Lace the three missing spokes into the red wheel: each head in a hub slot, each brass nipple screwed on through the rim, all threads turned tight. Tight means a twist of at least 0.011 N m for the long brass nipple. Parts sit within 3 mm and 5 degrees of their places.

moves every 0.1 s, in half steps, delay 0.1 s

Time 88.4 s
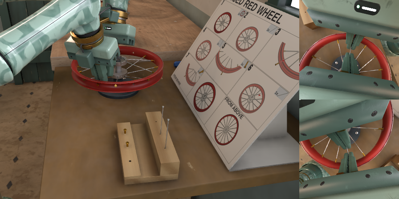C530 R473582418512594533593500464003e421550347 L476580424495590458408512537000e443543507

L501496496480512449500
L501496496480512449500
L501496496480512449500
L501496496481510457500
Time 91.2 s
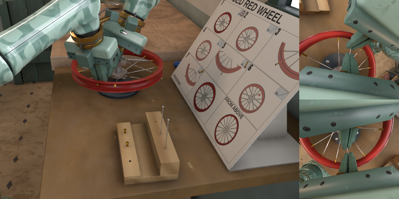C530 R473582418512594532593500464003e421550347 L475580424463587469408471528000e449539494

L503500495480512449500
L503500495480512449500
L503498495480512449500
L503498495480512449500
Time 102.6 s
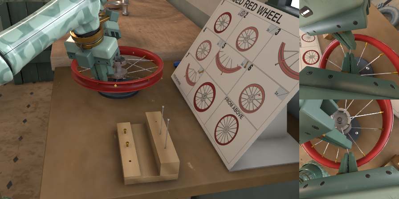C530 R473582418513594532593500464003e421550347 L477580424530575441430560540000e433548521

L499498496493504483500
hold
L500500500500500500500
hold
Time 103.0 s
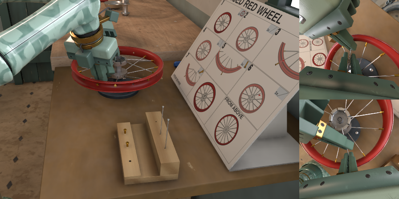C530 R473582418513594533593500464003e421550347 L477579423536568436438569538010e429550524

hold
hold
L498502502515492534500
L496504503528482570500
L492502502537478592500
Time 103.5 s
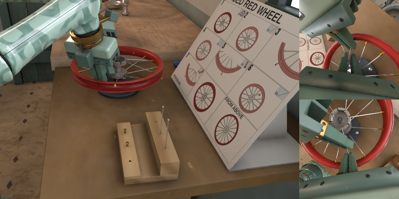C530 R473582418513594532593500464003e421550347 L477580424531574440431561539010e432549522

L488500502541476604500
L486496503544476607500
L486494501542476606500
L488492500538478596500
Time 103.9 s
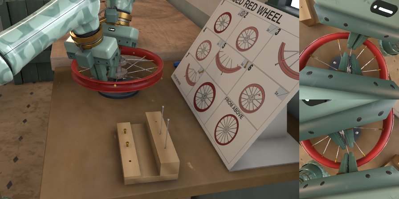C530 R473582418513594532593500464003e421550347 L476581424476590465406488532010e446541501

L492490500530482580490
L496490499517488545500
hold
L500498498498502488500
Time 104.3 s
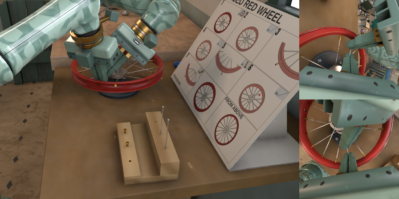C530 R473582418513594532593500464003e421550347 L474580425432570476427433513000e452537480

L502500498491506473500
L501500496484510460500
L503500495482512451500
L503500495479512447500
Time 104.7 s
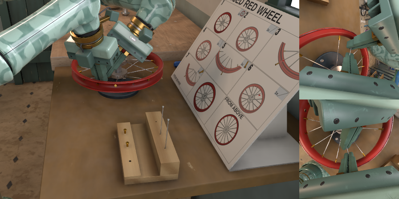C530 R473582418513594532593500464003e421550347 L474580425444579474417447519000e451538487

L503498495480512449500
L503498495480512449500
L503498495480512449500
L503498495480512449500
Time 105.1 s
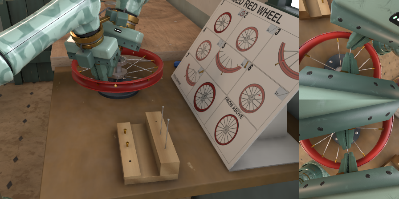C530 R473582418513594532593500464003e421550347 L475580424475590465406486532000e446540501

L503496495480512449500
L503496493480512449500
L501496494480512449500
L501496494480512449500
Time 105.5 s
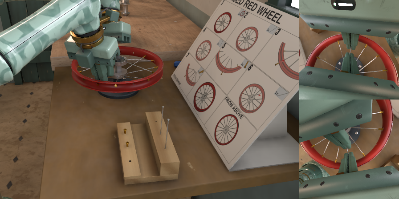C530 R473582418513594532593500464003e421550347 L477580424507588453412528539000e440544513

L501496494480512451500e462514546
L501496494483510456500
L499496494487508468510
L497498496492506481500
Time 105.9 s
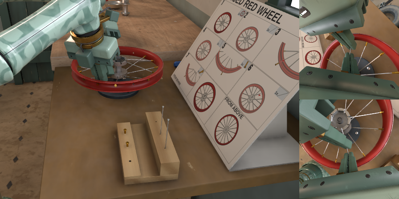C530 R473582418513594532593500464003e421550347 L477580424532573440432562539000e432548523

L497500496497502495500
hold
L500502500504498507500
L500504502515490534500
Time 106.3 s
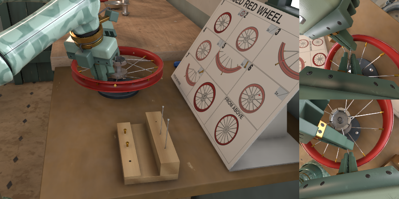C530 R473582418513594532593500464003e421550347 L477579423536568436439569538010e430549524

L497504505528484566500
L493504504537480591500
L489502504541476602500
L486498503542474608500
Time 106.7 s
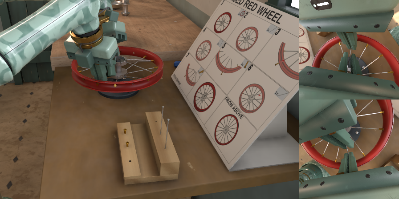C530 R473582418513594532593500464003e421550347 L477581424508587452413530539010e439545514

L488494502542476606500
L490492502538478596500
L492492500532482579490
L496492499519488545500
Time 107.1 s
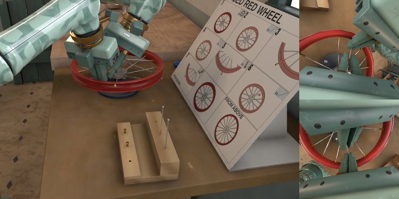C530 R473582418512594532593500464003e421550347 L475580424446580473416450520010e451538488

hold
hold
hold
L500500498495504487500
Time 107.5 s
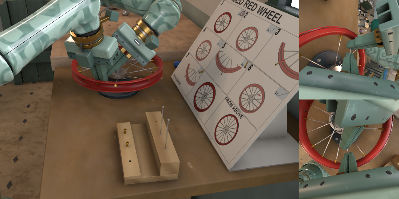C530 R473582418513594532593500464003e421550347 L474579425432569476427433512000e452537479

L500500498489506474500
L502502498484510460500
L503502495482512451500
L503500495481512447500
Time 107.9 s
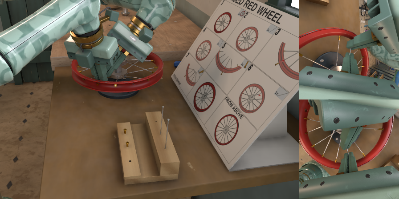C530 R473582418512594532593500464003e421550347 L474580425444578474417447519000e451537487

L503500495480512449500
L503500495480512449500
L503500495479512447500
L503498495480512449500
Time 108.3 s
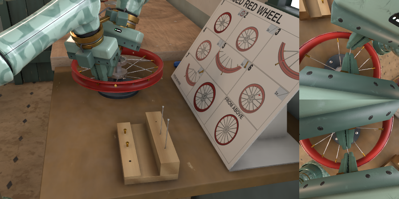C530 R473582418513594532593500464003e421550347 L475580424475590465406486532000e446540501

L503498495480512449500
L503498495480512449500
L503498495480512449500
L503498495480512449500
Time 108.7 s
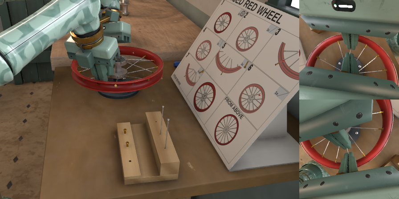C530 R473582418513594532593500464003e421550347 L476580424506588453412527539000e440544513

R497500496500500500500 L503498495480512449500
L501498496483510456500
L499498496487508468510
L499498496493504483500
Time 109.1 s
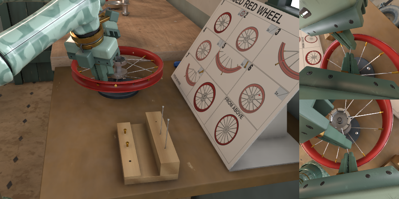C530 R473582418513594533593500464003e421550347 L477579424532573439432562539000e431548523

L500500498500500500500
L500504502513492534500e529480472
L496506503528484566500
L493504504539478590500
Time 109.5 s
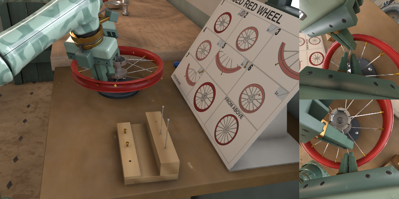C530 R473582418513594533593500464003e421550347 L477580423530574440431560539010e432548522

L489502504543476603500
L486496503542476608500
L486494501542476606500
R498498498 L488492500537478594500
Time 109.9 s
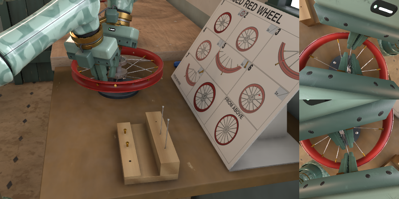C530 R473582418513594533593500464003e421550347 L476581424475590465406487532010e446540501

L492492500532480579500
L496494499519488545500
L498496498507496515500
hold
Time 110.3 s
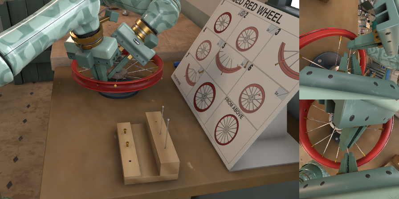C530 R473582418513594533593500464003e421550347 L474579424433570476426433512010e452537479

hold
hold
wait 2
L498500498500500500490
hold
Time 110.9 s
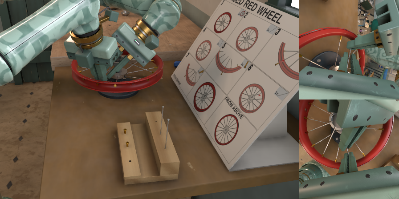C530 R473582418513594533593500464003e421550347 L474579424432569476427433512010e452537479

hold
hold
L500500500499500496500
L500500500495504487500
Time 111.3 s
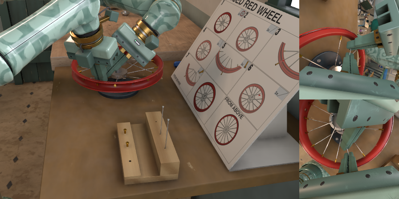C530 R473582418513594533593500464003e421550347 L474579424432569476427432512000e452537479

L500502500491506473500
L502502500486508460500
L504502497482510453500
L504502497480512449500
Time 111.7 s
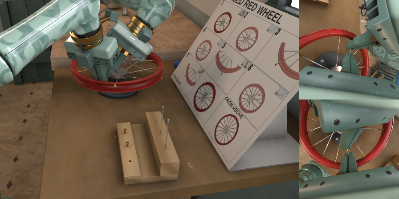C530 R473582418513594533593500464003e421550347 L474580424444579474417448519000e451537487

L504502497480512449500
L504502497481512449500
L504502497481512447500
L504500497479514447500
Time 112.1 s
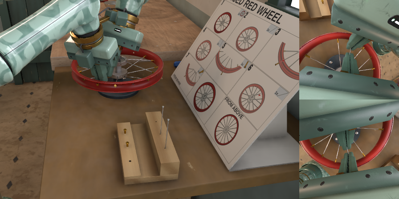C530 R473582418513594533593500464003e421550347 L475580424475590465406486532000e446539501

L504500497480514449500
L504500497480512449500
L504500497480512449500
L504500497480512449500
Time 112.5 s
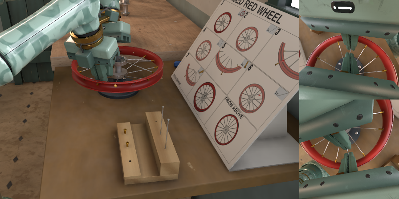C530 R473582418513594533593500464003e421550347 L476580424506588452412528539000e440543513

L504500497480512451500
L504500497483510456500
L502500498487506466510
L502500498492504481500
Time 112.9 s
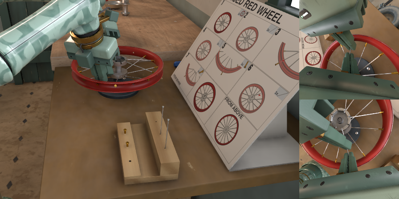C530 R473582418513594533593500464003e421550347 L477579423531573439433562540000e431548523

L500500498500500500500
L498502502515492534500
L496506503528484568500e555466440
L495504503539478590500
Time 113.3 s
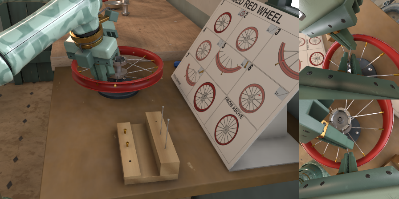C530 R473582418513594532593500464003e421550347 L477580423531574440431561539010e432548522

L491500504543476602500
L486498503542476608500
L486496503542476606500
L488494500538478596500
